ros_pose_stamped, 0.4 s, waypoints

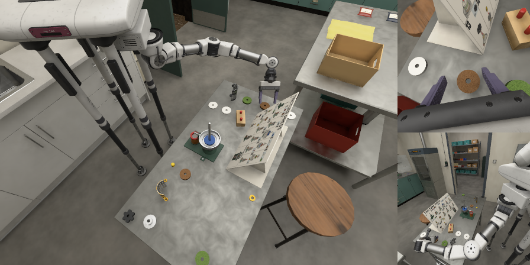R 872 -72 50, -4 -62 -78, -100 7 1, 77. Base. Camera 477 -847 928, -3 54 -84, 100 -2 -5
pose: {position: {x: 0.8716, y: -0.0716, z: 0.0504}, orientation: {x: 0.646, y: -0.689, z: 0.224, w: 0.243}}
gripper: {position: 0.0771}
base: {forward: 0.0000, left: 0.0000, turn_left: 0.000}

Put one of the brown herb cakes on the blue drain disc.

pose: {position: {x: 0.8669, y: -0.0682, z: 0.0190}, orientation: {x: 0.646, y: -0.688, z: 0.224, w: 0.242}}
base: {forward: 0.0000, left: -0.0001, turn_left: 0.000}
